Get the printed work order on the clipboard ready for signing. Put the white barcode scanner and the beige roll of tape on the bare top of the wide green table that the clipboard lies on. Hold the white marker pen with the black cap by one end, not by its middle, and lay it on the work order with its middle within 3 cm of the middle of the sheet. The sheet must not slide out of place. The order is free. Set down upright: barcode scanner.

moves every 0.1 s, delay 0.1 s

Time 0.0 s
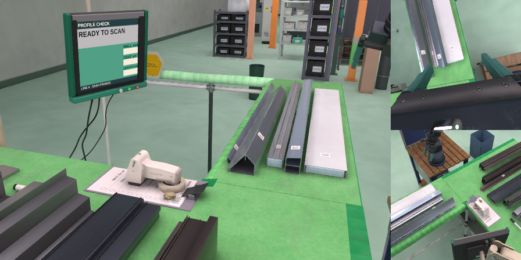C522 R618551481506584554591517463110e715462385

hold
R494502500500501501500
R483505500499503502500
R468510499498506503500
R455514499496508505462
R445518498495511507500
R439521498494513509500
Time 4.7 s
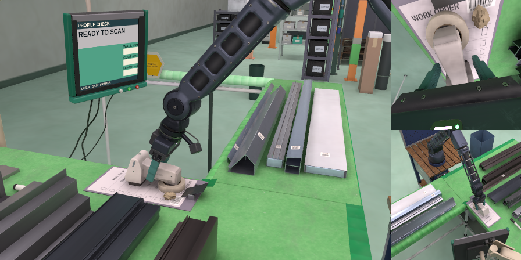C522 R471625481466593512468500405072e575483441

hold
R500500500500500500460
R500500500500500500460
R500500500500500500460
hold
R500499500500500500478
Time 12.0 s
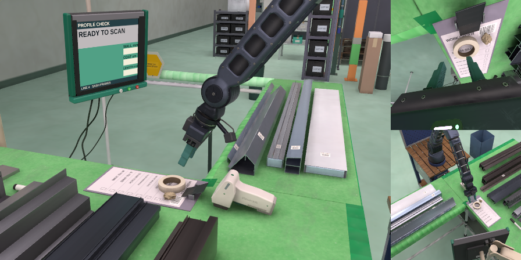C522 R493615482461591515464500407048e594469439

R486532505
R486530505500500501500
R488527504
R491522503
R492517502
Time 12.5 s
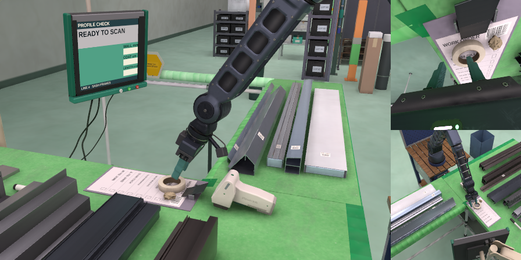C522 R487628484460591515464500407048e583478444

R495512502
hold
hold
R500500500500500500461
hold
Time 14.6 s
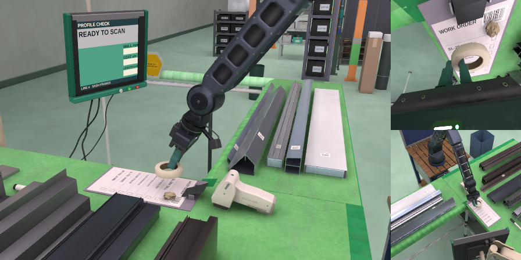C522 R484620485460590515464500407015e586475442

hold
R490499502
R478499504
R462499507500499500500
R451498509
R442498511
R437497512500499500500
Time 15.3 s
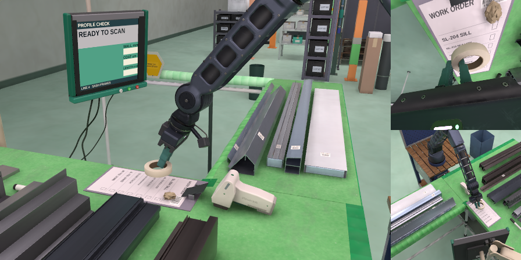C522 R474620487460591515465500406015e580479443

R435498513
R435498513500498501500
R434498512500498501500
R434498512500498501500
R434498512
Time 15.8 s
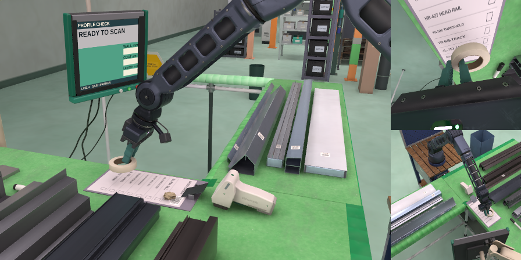C522 R447619492460591514467500406015e566493446

R435499512500499500500
R439502512
R444507511500499501500
R453514510500499501500
R463521507
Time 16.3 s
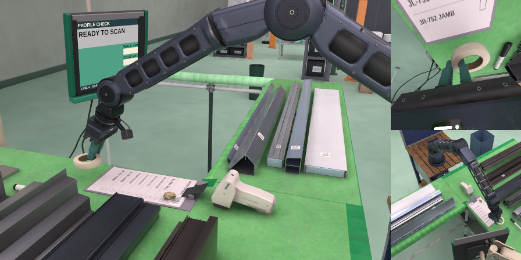C522 R421619497461591513468500405015e551514449

R475525505
R486527502
R494524501
R498520500
R500511500
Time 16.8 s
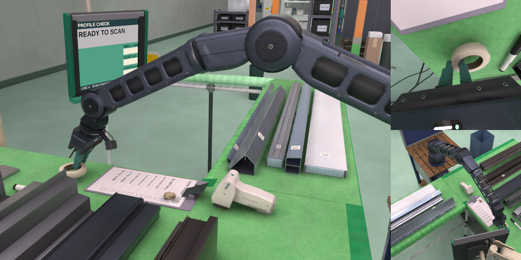C522 R410629499460591513469499405015e543529451

hold
hold
R500500500
hold
hold
R500500500500500500523
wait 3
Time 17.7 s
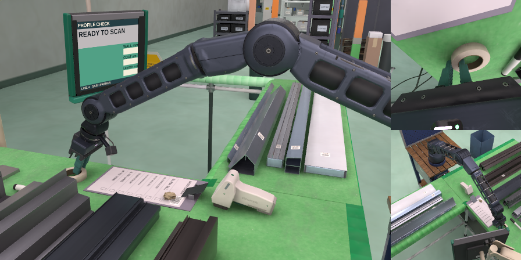C522 R410632499460591513469500405015e542531452

hold
hold
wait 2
R501494500
R502485499
R504472497
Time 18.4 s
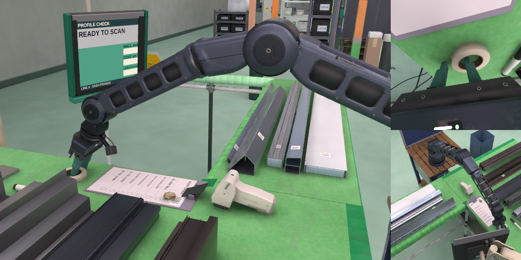C522 R411631499460591513469499405038e543530452

R505460493
R503456481499500501500
R500460465497500502500
R496472450496501503503
R494485442496501503500
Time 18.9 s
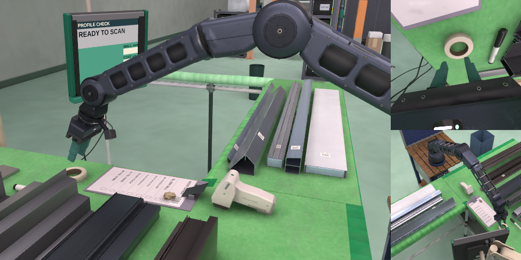C522 R411617492458590511469497405038e546521448

R493494442497502503500
R493501445497501503500
R494504453497501502500
R495506461
R496505472
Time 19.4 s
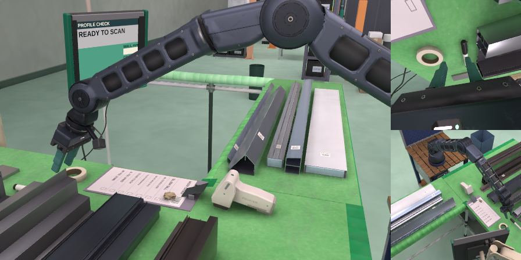C522 R408615468455589508467491406041e547514436

hold
hold
hold
R500500499
hold
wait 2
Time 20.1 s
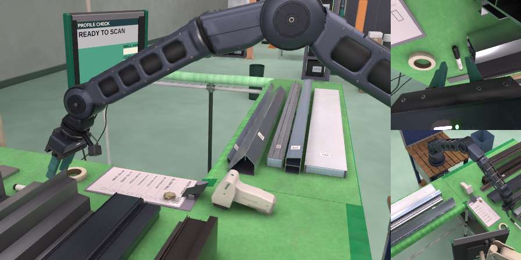C522 R408616464455589507467491406041e546514434

R496508500502500500493
R492517501504500499500
R488527501506500498500
R486530503507499498500
R486529504
R487526503
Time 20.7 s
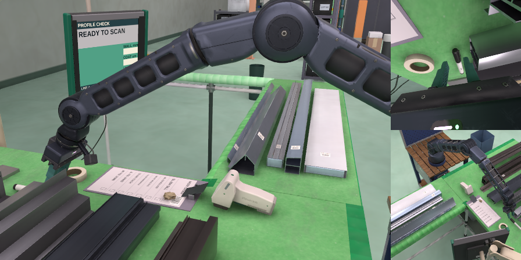C522 R405623465456589512467497406034e542520431

R490521503
R492516502501500500500
R495510502
R498505501
hold
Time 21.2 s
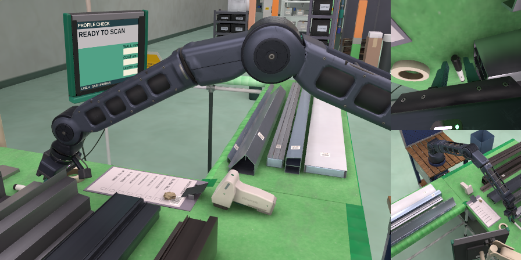C522 R400632466457589514468500405034e537530431

R500500500500500500478
hold
R500500500
hold
R500499500
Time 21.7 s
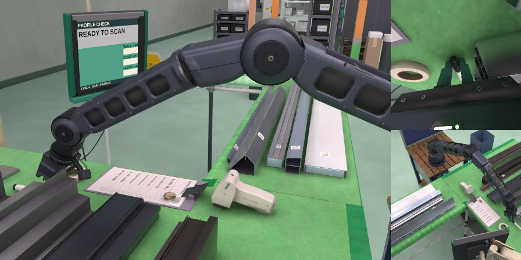C522 R400632466457589514468500405019e537530431

R500495500
R501489500
R501482500500500500504
R503477500
R504474501
R506475501
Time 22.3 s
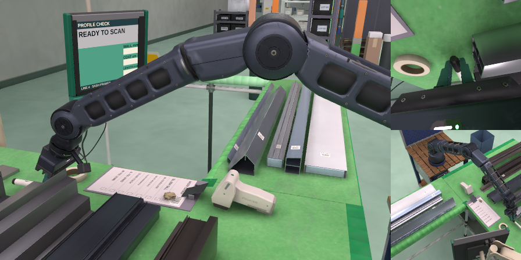C522 R401626466457589514468500405019e538527430

R505483501
hold
R501497500
hold
hold
hold
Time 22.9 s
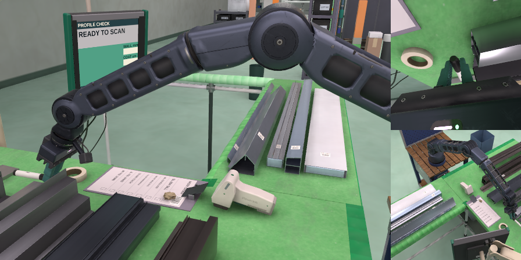C522 R402621466457589514468500405019e541523430

hold
R512500502
R525499504
R542498507
R553496509
R563497511
R568496511
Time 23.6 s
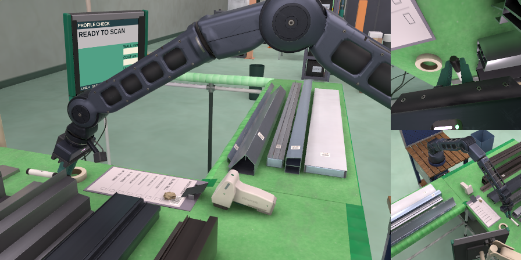C522 R415621469456589515468500405019e550508431

R571497512
R572497512
R572497512
R571497512
R568499511
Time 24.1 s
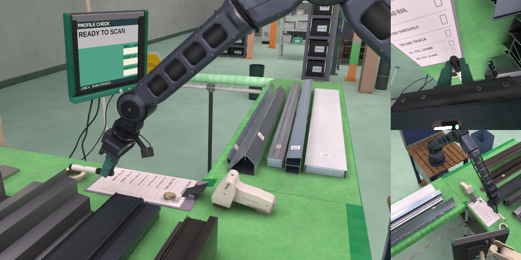C522 R442619473456589515468500405019e563492434

R564503511
R556510509
R547516508
R533523505
R521526503500501500500
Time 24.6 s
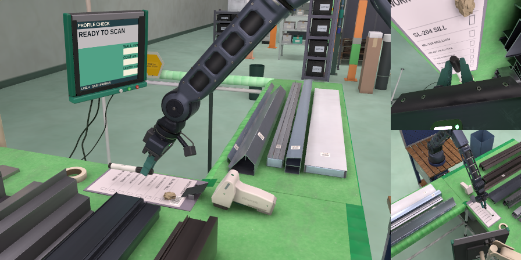C522 R467622477457589515468500405019e577481439

R510526501
R504522501
R501513500
R500506500
hold
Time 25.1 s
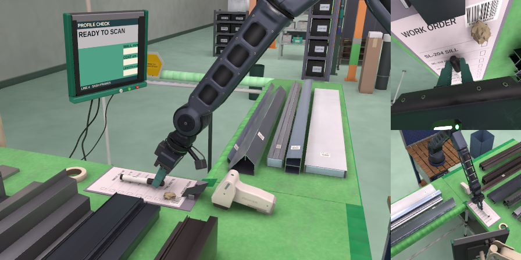C522 R473631478457589515467500406019e575483442

hold
R499500500500500500515
hold
hold
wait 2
R500500500
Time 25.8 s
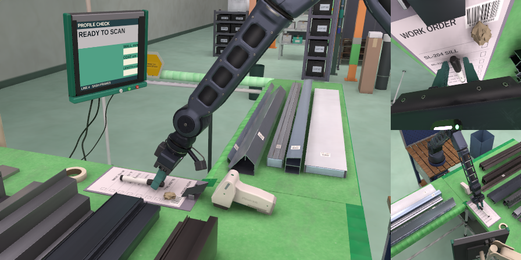C522 R473631478457589515467500406034e574484441

R501499500
R502491500
R504481499
R507468498
R511459496
R516452494
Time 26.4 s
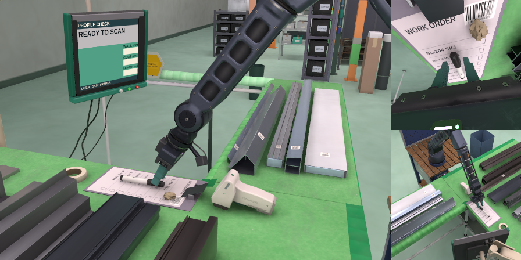C522 R474627478457589515467500406034e577481440

R520450492
R522453492
R522458492
R520466493
R516473494
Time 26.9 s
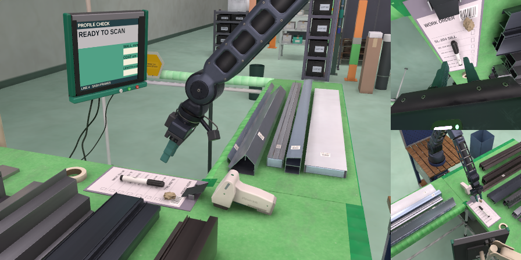C522 R481607475457589515467500406034e593469435

R510484496
R505492499
hold
hold
hold
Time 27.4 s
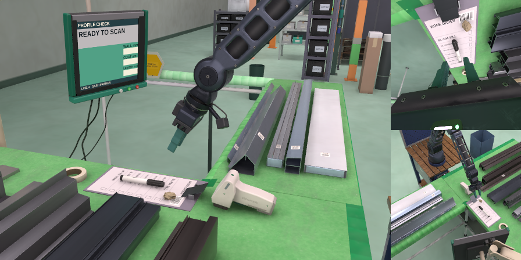C522 R486600473457589515467500406034e599465432

hold
hold
hold
hold
hold
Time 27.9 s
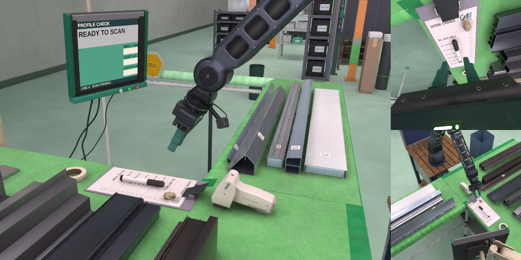C522 R486600473457589515467500406034e599465432

hold
hold
hold
hold
hold
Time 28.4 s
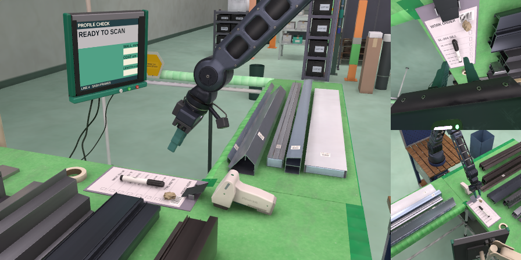C522 R486600473457589515467500406034e599465432

done
